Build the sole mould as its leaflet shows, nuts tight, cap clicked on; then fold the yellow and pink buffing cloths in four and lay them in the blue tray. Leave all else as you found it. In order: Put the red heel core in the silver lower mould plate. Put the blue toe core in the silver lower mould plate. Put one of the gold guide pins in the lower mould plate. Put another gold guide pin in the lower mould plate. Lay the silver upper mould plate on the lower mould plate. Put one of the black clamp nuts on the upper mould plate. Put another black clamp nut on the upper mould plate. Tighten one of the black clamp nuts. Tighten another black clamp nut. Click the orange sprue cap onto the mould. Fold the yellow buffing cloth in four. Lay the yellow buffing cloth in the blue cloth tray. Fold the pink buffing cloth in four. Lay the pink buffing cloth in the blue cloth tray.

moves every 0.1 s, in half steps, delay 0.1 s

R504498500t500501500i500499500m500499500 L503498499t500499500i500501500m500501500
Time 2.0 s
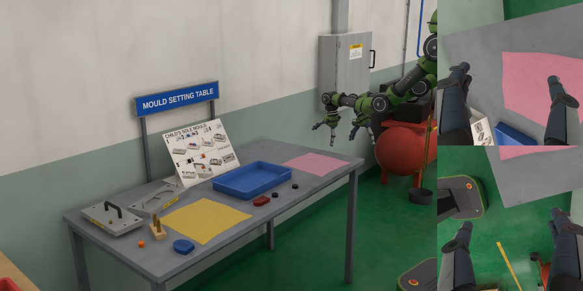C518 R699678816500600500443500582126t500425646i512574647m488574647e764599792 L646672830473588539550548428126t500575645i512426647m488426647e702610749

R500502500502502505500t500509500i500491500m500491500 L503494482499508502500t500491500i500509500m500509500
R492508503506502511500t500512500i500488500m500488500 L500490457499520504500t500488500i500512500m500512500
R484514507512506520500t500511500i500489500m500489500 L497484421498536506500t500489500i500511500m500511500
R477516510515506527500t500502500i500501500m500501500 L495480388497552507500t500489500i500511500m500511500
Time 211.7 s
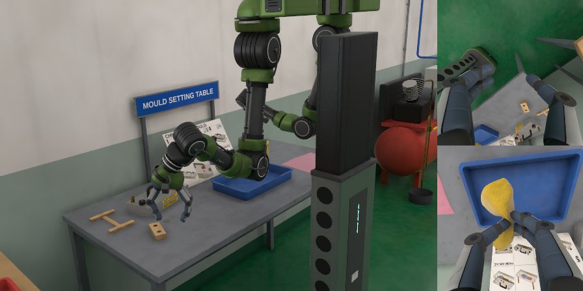C518 R541649749500600500429500430000t500493645i512508648m488509647e591616681 L457631516500600500400500508054t500536645i512465646m488464646e520618575

hold
hold
hold
R500524496
R497550492
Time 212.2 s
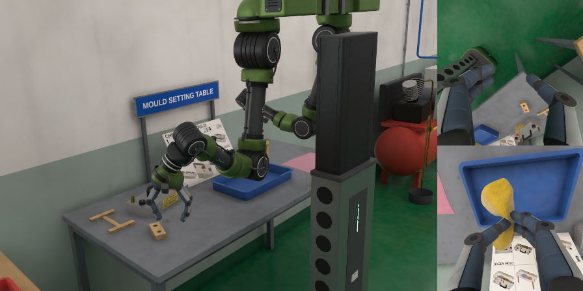C518 R540649749500600500429500430000t500493645i512508648m488509647e591616681 L457631517500600500400500508054t500536645i512465646m488464646e520618575

R492580488
R489594485
R484596481
R479590477
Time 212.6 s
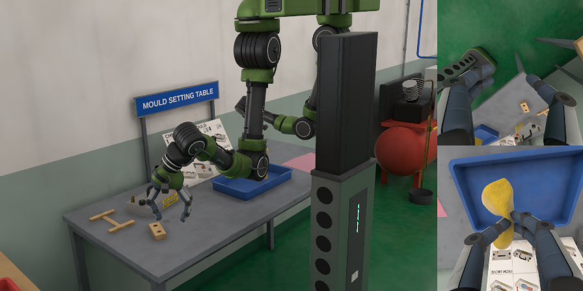C518 R539662747500600500429500430000t500493645i512508648m488509647e592616679 L457631517500600500400500508054t500536645i512465646m488464646e520618575

R474580473
R471574469
R469568464
R467564463
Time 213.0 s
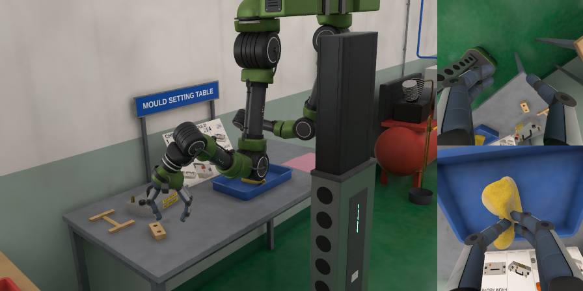C518 R534675742500600500429500430000t500493645i512508648m488509647e590616678 L457631517500600500400500508054t500536645i512465646m488464646e520618575

R466558461
R464554462
R461546459
R459542458
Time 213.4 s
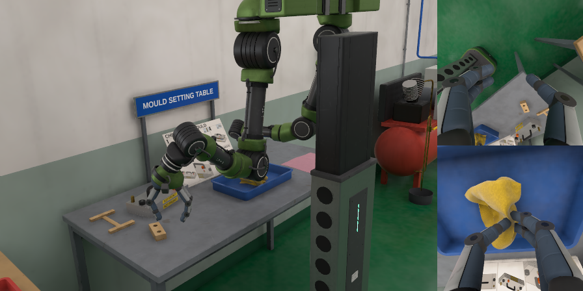C518 R528685736500600501429501430000t500493645i512508648m488509647e587615678 L457631517500600500400500508054t500536645i512465646m488464646e520618575

R459538456
R458536455
R458536455
R458536455
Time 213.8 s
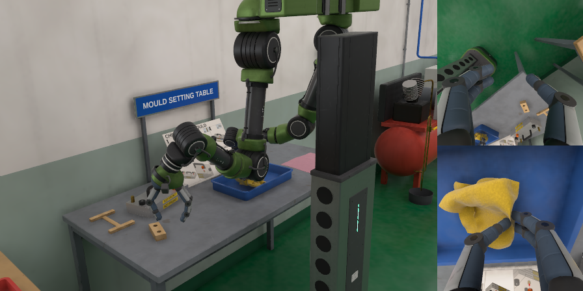C518 R520692729500600501429501430000t500493645i512508648m488509647e581614678 L457631517500600500400500508054t500536645i512465646m488464646e520618575

R461532459
R467528463
R479518477
hold
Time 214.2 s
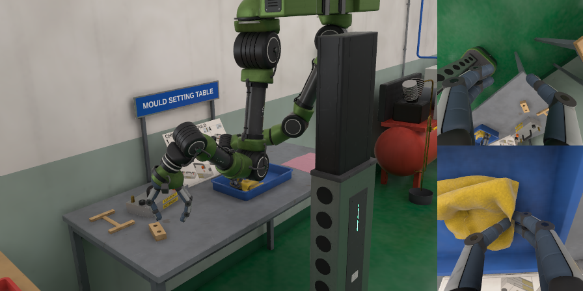C518 R514697722500600501429501430000t500493645i512508648m488509647e575611678 L457631517500600500400500508054t500536645i512465646m488464646e520618575

hold
hold
hold
hold
Rt500528482
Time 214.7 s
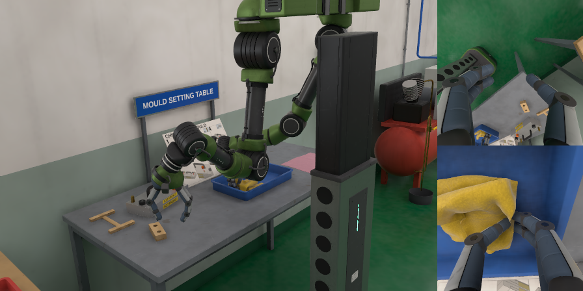C518 R513698721500600500429500430000t500493645i512508648m488509647e575611678 L457631517500600500400500508054t500536645i512465646m488464646e520618576

R503500499t500520487i500481489m500483491
Rt500500496i500500496m500501497
Rt500481501i500517499m500517500
R502500501t500477502i500521500m500521501
R502500501t500477502i500521500m500520501
Rt500489500i500510500m500509500
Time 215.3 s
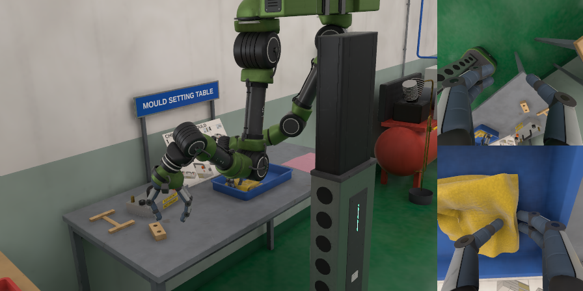C518 R513698721500600500429500430036t500473646i512525647m488526647e575611678 L457631517500600500400500508054t500536645i512465646m488464646e520618575

Rt500497500
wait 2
Rt500501500
Ri500499500
R503498499
R504478500
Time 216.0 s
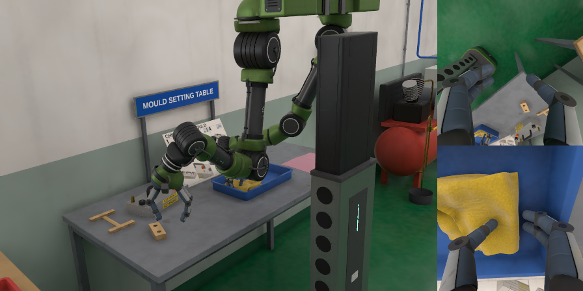C518 R513698721500600500429500430041t500470645i512529646m488529646e575611678 L457631517500600500400500508054t500536645i512465646m488464646e520618575

R506450502
R512418509
R516394515
R522400520
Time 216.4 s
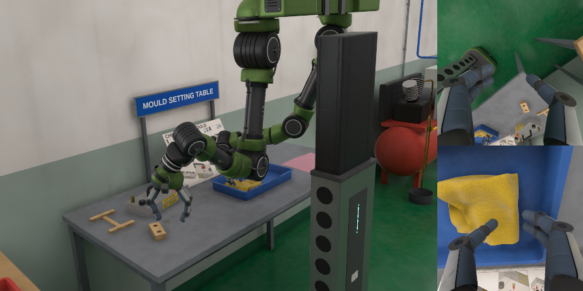C518 R514687722500600500429500430041t500470645i512528646m488529646e579613677 L457631517500600500400500508054t500536645i512465646m488464646e520618575

R525420523
R523452518498502499500
R515476512
R509490506
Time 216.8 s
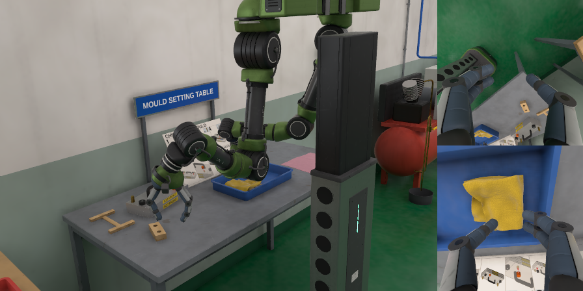C518 R517677725500600500428500430041t500470645i512528646m488529646e582614677 L457631517500600500400500508054t500536645i512465646m488464646e520618575

R504496501500500500500
hold
hold
R511516515493500506500t500497500i500503500m500502500
R521534534486500514500t500491500i500510500m500509500
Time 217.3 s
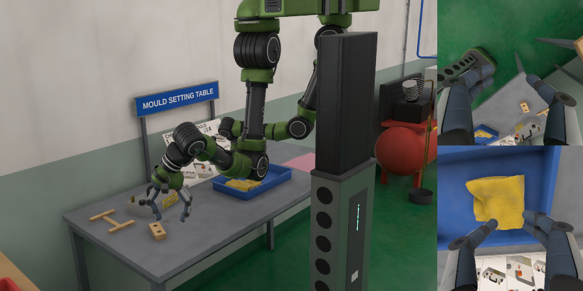C518 R517677726500600500428500430041t500470645i512528646m488529646e583614677 L457631516500600500400500508054t500536645i512465646m488464646e520618575

R533560558475500525500t500491500
R540574574470500531500i500507500
R541576576470500533500
R535568568476500529500
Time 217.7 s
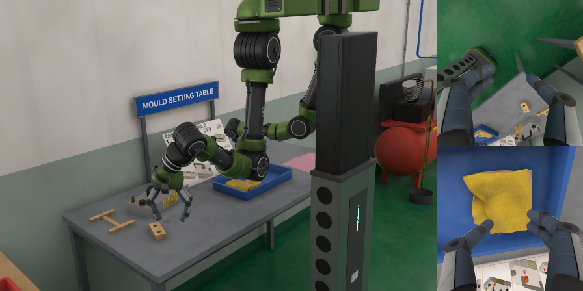C518 R521687735487598486430481431058t500462645i512537646m488537646e586614682 L457631517500600500400500508054t500536645i512465646m488464646e520618576

R526552549483500521500
R517538528491500512500
R509528514
R507522505499500502500
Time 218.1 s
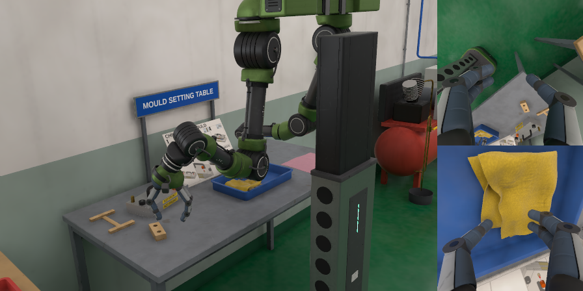C518 R525695742476594476433466434059t500461645i512538646m488538646e586613687 L457631517500600500400500508054t500536645i512465646m488464646e520618575

R504514501
hold
R503506499
Rt500498500
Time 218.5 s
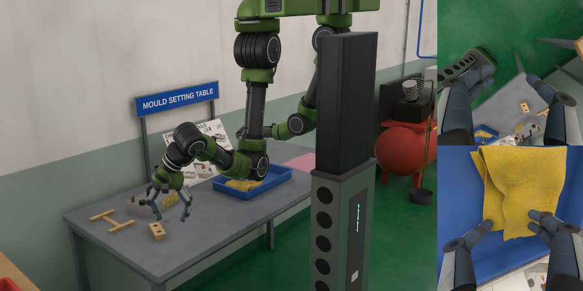C518 R525697743476594476433466434058t500463645i512538646m488538646e586613687 L457631516500600500400500508054t500536645i512465646m488464646e520618575

hold
Rt500497501
R501502498t500496501
R496500499
R491500501t500495501
R485500505
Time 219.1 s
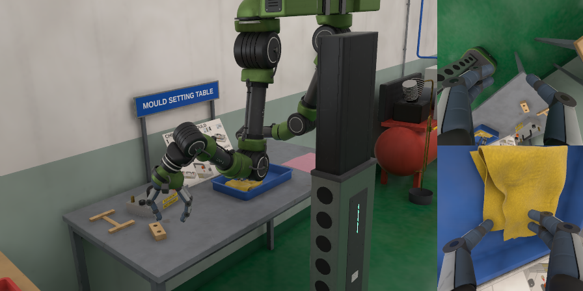C518 R525697743476594476433466434058t500462645i512538646m488538646e586613687 L457631516500600500400500508054t500536645i512465646m488464646e520618575

R480502507
R476502507
R476502506
R474502507
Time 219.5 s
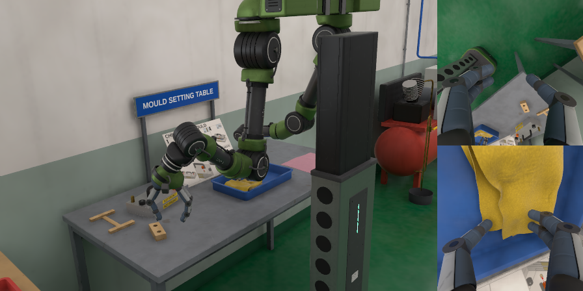C518 R521697744476594476433466434060t500460646i512538646m488538646e582611690 L457631516500600500400500508054t500536645i512465646m488464646e520618575

R476502506
R478502506
R485498505
R493488502
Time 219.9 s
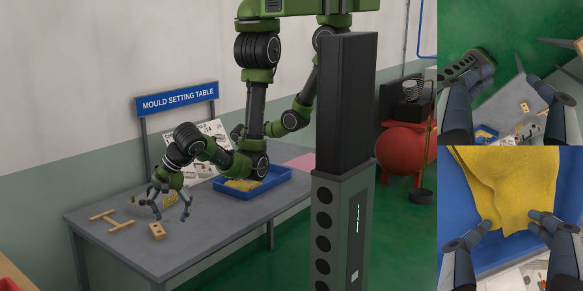C518 R517697745476594476433466434060t500460646i512538646m488538646e579609692 L457631516500600500400500508054t500536645i512465646m488464646e520618575

R498470499503500499500
R505446498507500492500t500499500
R513424494515500484500t500502499
R522410489521500478500
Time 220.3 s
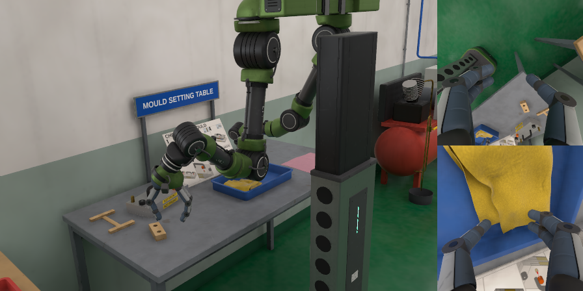C518 R517691746478595478432469433062t500458646i512538646m488538646e580610690 L457631517500600500400500508054t500536645i512465646m488464646e520618575

R527412487525500475500t500502500
R529420486526500474500
R526442489522500477500
R517466494
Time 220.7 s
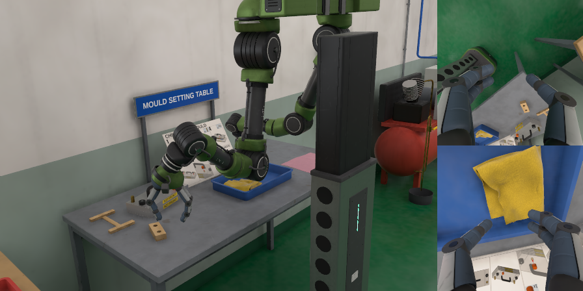C518 R521677744493600494429491430060t500460646i512538646m488538646e582613684 L457631516500600500400500508054t500536645i512465646m488464646e520618575

R510484497
R504494500
hold
hold
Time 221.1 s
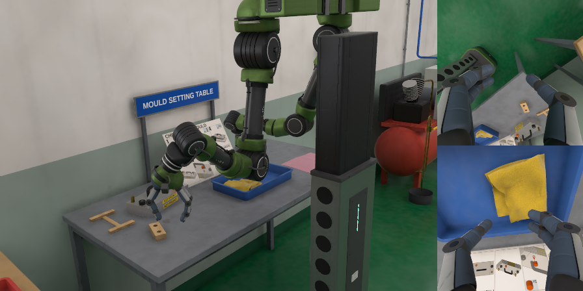C518 R522675743496600496429495430060t500461646i512538646m488538646e582613683 L457631517500600500400500508054t500536645i512465646m488464646e520618575

R507500473500482500500t500505500i500495500m500495500 L499498525500504500500t500495500i500505500m500505500
R510500444502462501500 L494498553500510500500
R516500405503438499500t500505500i500495500m500495500 L487500592500516500500t500495500i500505500m500505500
R520498379503422499500t500505500i500495500m500495500 L483498618500520500500t500499500i500501500m500501500
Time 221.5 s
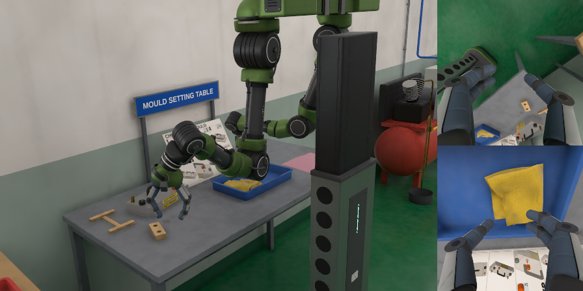C518 R523675736497600496442495419052t500465646i512534646m488534646e588615678 L456631524500600500401500512046t500532645i512469647m488469646e521618579

R522498363503410499500t500505500i500495500m500495500 L483498635502522501500t500492498i500506499m500506499
R523500354503404499500t500504499i500497500m500497500 L484498642502524501500t500498500i500502500m500502500
R523502354502402501500t500514496i500490498m500490498 L490498644502524501500t500492498i500507499m500507499
R523504354502402501500t500505499i500496500m500497500 L498498646502524501500t500502501i500499500m500500501
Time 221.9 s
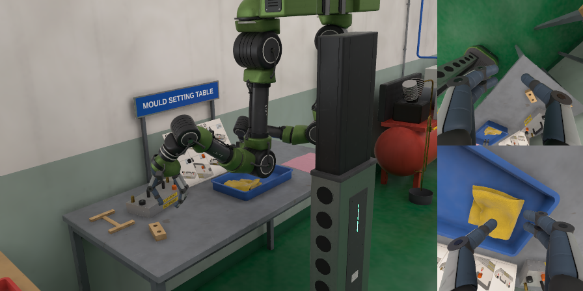C518 R526675713500600497491498400039t500472645i512528646m488528646e605619666 L453631546501600499403501525037t500527645i512473646m488472646e528619588

R523512354502402501500t500499501i500500501m500500501 L506498647502524501500
R523524356502404501500t500494502i500503501m500503501 L517498647502524501500i500497501
R523542365499404502500 L524498645501524503500m500499500
R521556377499408502500m500501500 L532500642502524501500
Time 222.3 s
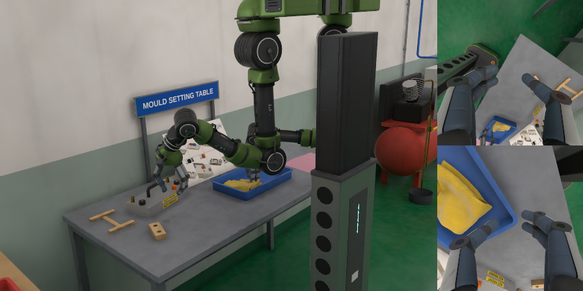C518 R530678689501600500545499411039t500471645i512528647m488528647e622618663 L454631571500600499408501538040t500529645i512471647m488472647e539618593

R518558400499422502500i500501500 L536500641502524501500
R513552423499440502500 L539500640502524501500
R508534454499464504500 L539500640502524501500
L539500640502524501500
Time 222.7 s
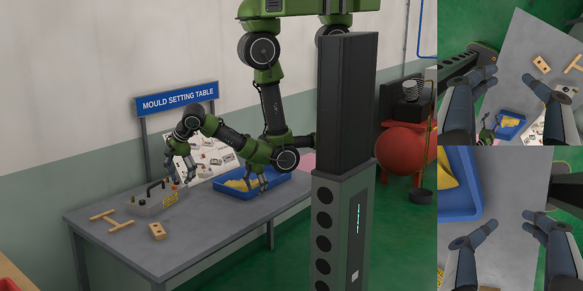C518 R532687675501600501575500434040t500471645i512528647m488528647e630617664 L460631594500600499414501550040t500529645i512471647m488472647e551617590

L539506640502524501500
R501502498 L542516639502526501500
L545536630499528502500
L550558619499532504500
